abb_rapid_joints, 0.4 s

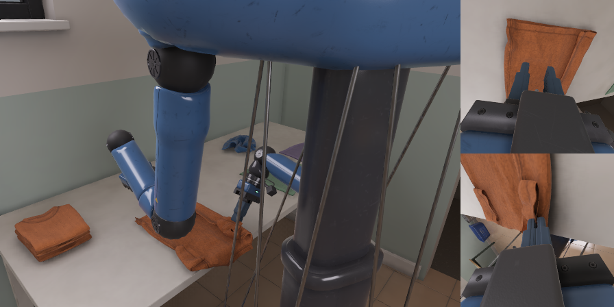R joints -15 -6 102 35 -100 -3, 341 -15 847, -23 53 -82, 31 -76 -57, 3. L joints 15 4 107 21 -107 17, 474 243 911, 15 -31 -94, 40 -85 35, 26. Torso joints 732. Base. Camera -504 365 1484, 85 -35 -40, -38 -93 2
T_ROB_R: MoveAbsJ [-14.9,-5.5,101.9,35.3,-99.9,-2.6], vmax, fine, tool0;
T_ROB_R: g_MoveTo 3.3;
T_ROB_L: MoveAbsJ [15.1,4.4,107.4,20.9,-107.0,17.1], vmax, fine, tool0;
T_ROB_L: g_MoveTo 26.5;
Set_torso [731.9];
Set_base [0.0,0.0,0.0];

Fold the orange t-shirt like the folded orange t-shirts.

T_ROB_R: MoveAbsJ [-9.5,-3.8,94.2,39.8,-100.2,-11.3], vmax, fine, tool0;
T_ROB_R: g_MoveTo 5.6;
